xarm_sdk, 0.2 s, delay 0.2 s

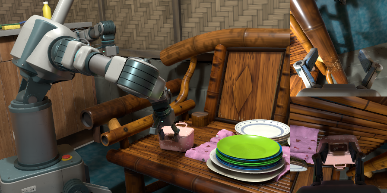R 465 -288 73, 33 23 -92, -57 82 0, 53. L 424 158 281, 0 0 -100, 0 100 0, 96. Base. Camera -199 -1374 577, 45 86 -25, 87 -48 -7
right.set_servo_cartesian([465.3, -288.5, 73.0, 179.8, 23.6, -145.4])
right.set_gripper_position(467)
left.set_servo_cartesian([423.9, 158.2, 280.8, 179.9, -0.1, -180.0])
left.set_gripper_position(850)
base.move(0.0, 0.0, 0.0)

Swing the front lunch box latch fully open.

right.set_servo_cartesian([465.2, -288.3, 73.8, 180.2, 18.6, -145.2])
right.set_gripper_position(415)
left.set_servo_cartesian([423.8, 158.3, 280.8, 179.9, -0.1, -180.0])
